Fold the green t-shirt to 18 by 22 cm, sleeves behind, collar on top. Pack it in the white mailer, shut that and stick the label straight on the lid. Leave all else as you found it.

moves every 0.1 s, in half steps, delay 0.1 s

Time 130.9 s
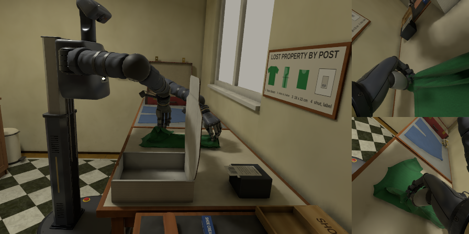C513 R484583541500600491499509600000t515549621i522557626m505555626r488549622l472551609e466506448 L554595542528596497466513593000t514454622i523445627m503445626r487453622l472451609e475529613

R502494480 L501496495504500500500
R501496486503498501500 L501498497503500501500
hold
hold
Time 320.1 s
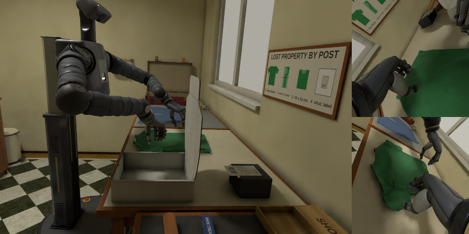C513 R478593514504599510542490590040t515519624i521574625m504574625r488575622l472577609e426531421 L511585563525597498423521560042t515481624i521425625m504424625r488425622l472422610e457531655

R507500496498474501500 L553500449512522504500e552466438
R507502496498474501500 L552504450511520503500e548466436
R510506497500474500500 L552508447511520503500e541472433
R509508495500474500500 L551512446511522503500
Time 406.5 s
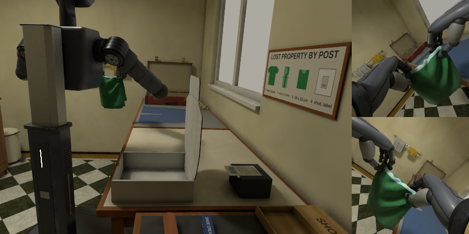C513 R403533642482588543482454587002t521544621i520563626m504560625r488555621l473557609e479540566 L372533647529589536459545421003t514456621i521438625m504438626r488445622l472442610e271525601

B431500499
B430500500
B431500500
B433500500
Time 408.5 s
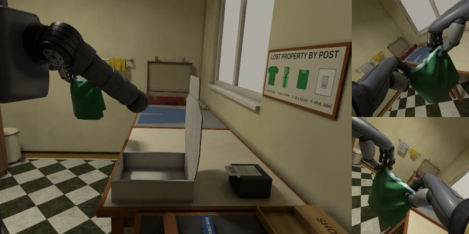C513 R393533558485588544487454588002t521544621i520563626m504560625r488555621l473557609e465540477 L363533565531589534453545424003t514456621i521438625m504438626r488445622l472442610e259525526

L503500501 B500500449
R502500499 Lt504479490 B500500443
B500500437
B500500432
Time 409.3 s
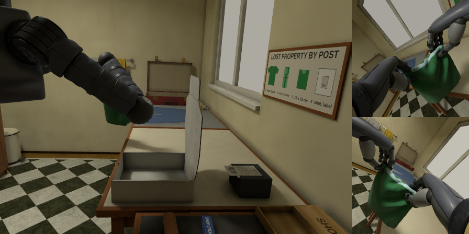C513 R436533535502588547521454586002t520544621i520563626m504560625r488555621l473557609e473540434 L410533553541589520429545446003t516455621i522438626m504438626r488445622l472443610e299525554

L501500497 B500500418
B500500417
B500500417
R500498500 B500500418
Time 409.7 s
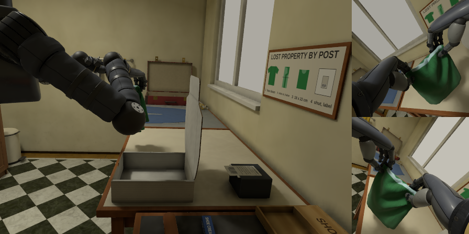C513 R461533508515588544544454577002t519544621i520563626m504560625r488555621l473557609e467540397 L441533532545589508417545468003t516455621i521438626m504439626r488445622l472443610e339526565

B500500420
Lm500510496 B500500422
B500500425
B500500429
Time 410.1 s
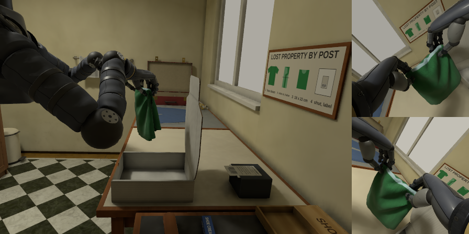C513 R474533484524588540559454566002t519544621i520563626m504560625r488555621l473557609e459540378 L459533511545589498412545486002t516456621i521438626m504439625r488445622l472443610e363526566

Li499520493r500501500 B500500434
L498498501m501510496 B500500440
R498500501 Lt502478489 B500500445
Ll500501500 B500500451
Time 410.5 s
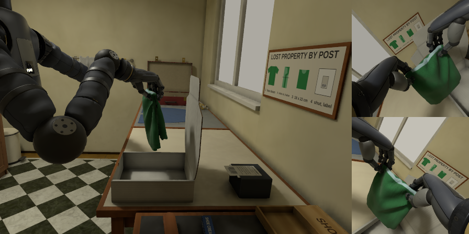C513 R482533456532588534573454551003t519544621i520563626m504560625r488556622l473557609e442540354 L474533486544589488411545506002t517456621i521438626m504440626r488446622l472443610e395526560

B500500458
B500500465
R499498503 L499500503m500510496 B500500473
B500500480
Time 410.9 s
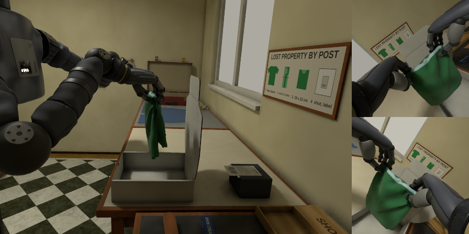C513 R484533441536588530578454543003t519544621i520563626m504560625r488556622l473557609e434540346 L479533472542589484412545516002t517456621i521438626m504440626r488446622l472444610e406526555

R499500503 Li499520492r500501500 B500500488
L499500503t502477488
hold
hold
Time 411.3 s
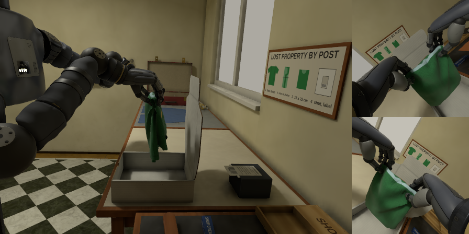C513 R484533436537588528580454540003t519544621i520563626m504560625r488556622l473557609e430540343 L481533467542589482413545520002t517456621i520438626m503441626r488446622l472444609e411525553

hold
hold
hold
hold
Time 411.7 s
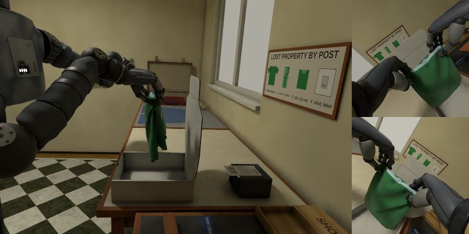C513 R484533437537588528579454540003t519544621i520563626m504560625r488556622l473557609e430540343 L480533468542589482413545520002t517456621i519438626m503441626r488447622l472444609e410525554

hold
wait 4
R504502500 L504502500
R511504498 L511504498500502500500
R517508497500502500500 L517508497
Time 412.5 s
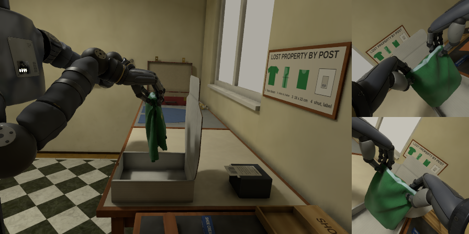C513 R484533437537588528579454540003t519544621i520563626m504560625r488556622l473557609e431540343 L481533468542589482413545520002t517456621i519438626m503441626r488447622l472444609e410526553

R521512497 L521510497499504498500
R526514496502502499500 L527514495
R529516494502504499500 L530516496499504498500
R529518494 L530518496501504497500
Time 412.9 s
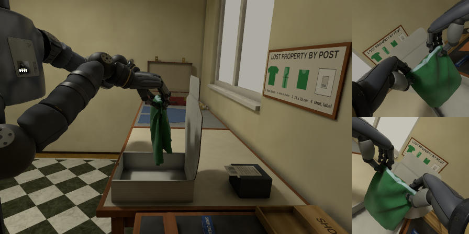C513 R490536435538588528580454538003t519544621i520563626m504560625r488556622l473557609e430541343 L487536466542589480414546522002t517456621i519438626m503441626r488447622l472444609e411527552

R528520497501502497500 L528520497500502496500
R528520497 L527520495498502497500
R526520496501502497500 L527520495498502497500
R526520496501502497500 L527520495
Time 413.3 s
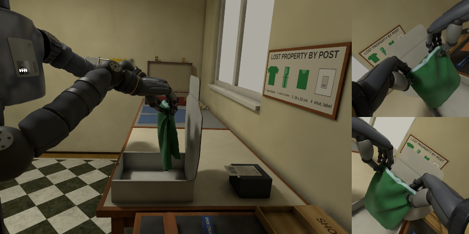C513 R496540435539588528580453537003t519544621i520563626m504561625r488556622l473557609e429542343 L493540466543588479415548523002t517456621i519438626m503441626r488447622l472444609e412529550

R526522496501502497500 L527522498501500497500
R528524497502500496500 L528524497500500496500
R528524497503500493500 L528524497499500494500
R528524497 L527524498499500494500
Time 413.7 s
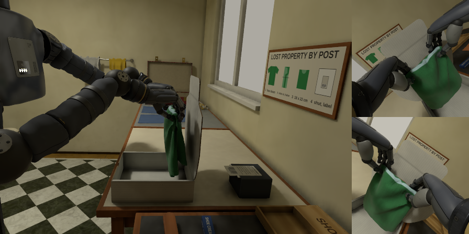C513 R502545434542586529579450536003t519544621i520563626m504561625r488556622l473557609e428543344 L499545465545586478416550523002t517456621i519438626m503441626r488447622l472444609e413532548

R524526497502500496500 L524526497499500494500
R517528497502500496500 L517528497
R508530498 L508530498499500498500
R502532499501500497500 L503532498e493510497
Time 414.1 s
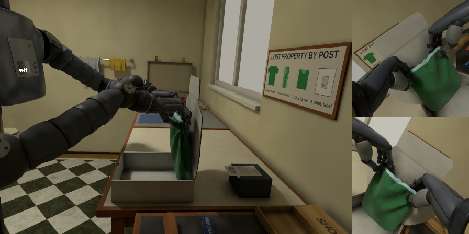C513 R507552433544585530577447535003t519544621i520563626m504561625r488556622l473557609e425546344 L504552464548585478418553523001t517456621i519438626m503441626r488447622l472444609e412536545

R500536500499500498500 L500536500501500497500
R500536500e492506498 L500536500
R498534501497500499500e492506498 L499534498502502499500
R493530497 L492528498503502501500
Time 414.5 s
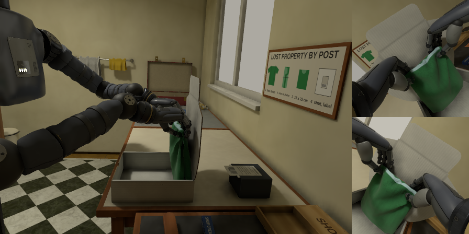C513 R507559433545585529577447536003t519544621i520563626m504561625r488556622l473557609e424548344 L504559464549584478419553524001t517456621i519438626m503441626r488447622l472444609e411539544

R485526498497498499500 L483526499
R475522497 L474522495503500501500
R466520497498498501500 L469520495504500502500
R467520496498498504500 L467522496502502503500
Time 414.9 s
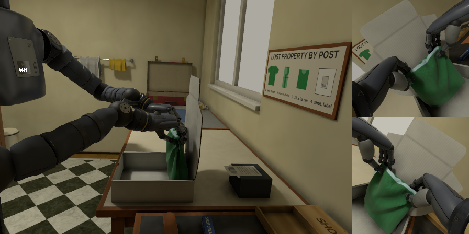C513 R503565433545585528576447537003t519544621i520563626m504561625r488556622l473557609e420550344 L500565463548585479419552525001t517456621i519438626m503441626r488447622l472444609e408541544

R472522496 L470522497502502503500
R473524498497498502500 L475524497502502503500
R476524498495498503500 L475524494502502503500
R477522497496498505500 L478522495502502503500
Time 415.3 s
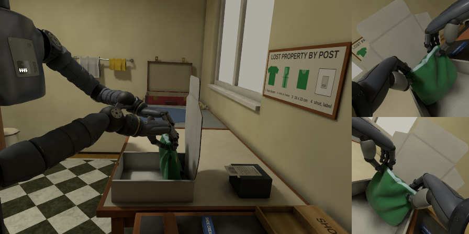C513 R497570432542586527577450540003t519544621i520563626m504561625r488556622l473557609e416552342 L494570463546587480418550527001t517456621i519438626m503441626r488447622l472444609e404543544

R482518497498498504500 L482518497502502503500
R486514497 L487514498502502503500
R490510499498500501500 L490510499502502503500
hold
